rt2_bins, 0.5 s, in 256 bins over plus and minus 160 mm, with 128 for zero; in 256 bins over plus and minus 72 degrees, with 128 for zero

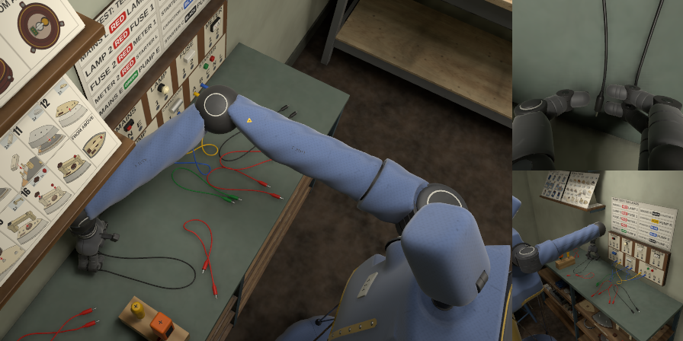R 895 34 2, 1 1 -100, -24 97 1, 22, tips 0 -23 158, 15 22 160, -15 22 160. Base. Camera 354 366 1489, 12 -47 -87, -92 -37 7

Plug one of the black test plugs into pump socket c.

0 128 128 128 128 128 128 235 128 132 128 128 123 128 128 120 126 128 128 128
